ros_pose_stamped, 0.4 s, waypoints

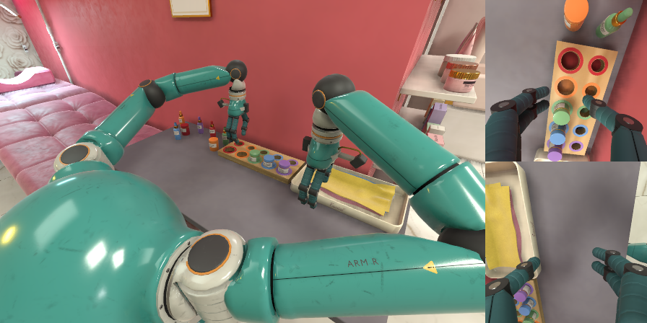R 426 -261 143, 9 -1 -100, -100 0 -9, 79, tips 0 -49 146, 12 47 146, -12 47 147. L 591 115 108, 1 0 -100, 99 12 1, 50, tips 0 34 146, 12 -33 147, -12 -33 147. Base. Camera -10 -379 503, 65 52 -55, 61 -79 -2
right_pose: {position: {x: 0.4259, y: -0.2609, z: 0.1434}, orientation: {x: -0.705, y: 0.707, z: -0.034, w: 0.029}}
right_gripper: {position: 0.0788}
right_thumb: {thumb_x: 0.0000, thumb_y: -0.0487, thumb_z: 0.1456}
right_index: {index_x: 0.0115, index_y: 0.0473, index_z: 0.1464}
right_middle: {middle_x: -0.0115, middle_y: 0.0471, middle_z: 0.1465}
left_pose: {position: {x: 0.5909, y: 0.1155, z: 0.1082}, orientation: {x: 0.665, y: 0.747, z: 0.002, w: 0.004}}
left_gripper: {position: 0.0497}
left_thumb: {thumb_x: 0.0000, thumb_y: 0.0337, thumb_z: 0.1458}
left_index: {index_x: 0.0115, index_y: -0.0328, index_z: 0.1465}
left_middle: {middle_x: -0.0115, middle_y: -0.0333, middle_z: 0.1469}
base: {forward: 0.0000, left: 0.0000, turn_left: 0.000}

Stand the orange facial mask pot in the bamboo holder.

right_thumb: {thumb_x: 0.0000, thumb_y: -0.0484, thumb_z: 0.1456}
right_index: {index_x: 0.0115, index_y: 0.0476, index_z: 0.1462}
right_middle: {middle_x: -0.0115, middle_y: 0.0475, middle_z: 0.1465}
left_pose: {position: {x: 0.5857, y: 0.2402, z: 0.0997}, orientation: {x: 0.503, y: 0.865, z: 0.000, w: 0.000}}
left_gripper: {position: 0.0500}
left_thumb: {thumb_x: 0.0000, thumb_y: 0.0340, thumb_z: 0.1459}
left_index: {index_x: 0.0115, index_y: -0.0323, index_z: 0.1465}
left_middle: {middle_x: -0.0115, middle_y: -0.0335, middle_z: 0.1469}
base: {forward: -0.0001, left: -0.0002, turn_left: 0.000}
